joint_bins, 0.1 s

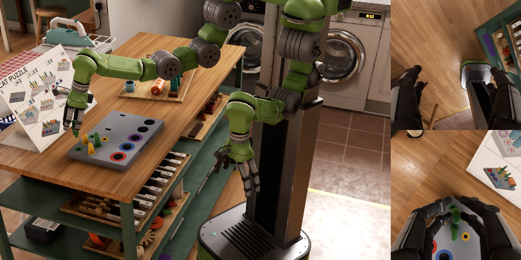R joints 6 29 44 38 138 113 -114, 707 -282 130, 31 -12 -94, -33 -94 1, 13, tips 18 -14 146, 18 14 147, -18 15 147, -18 -15 147. L joints 18 -33 95 57 74 -164 146, 424 310 127, 0 0 -100, 0 -100 0, 126, tips 18 74 147, 18 -74 147, -18 -74 147, -18 74 147. Torso joints 730. Base. Camera 1209 1157 1016, -51 -68 -53, -81 59 1

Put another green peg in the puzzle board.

127 127 124 128 131 122 130 25 128 128 128 128 128 128 128 128 128 128 128 128 128 128 128 128 128 128 128 255 128 128 128 128 128 128 128 128 128 128 128 128 128 128 128 128
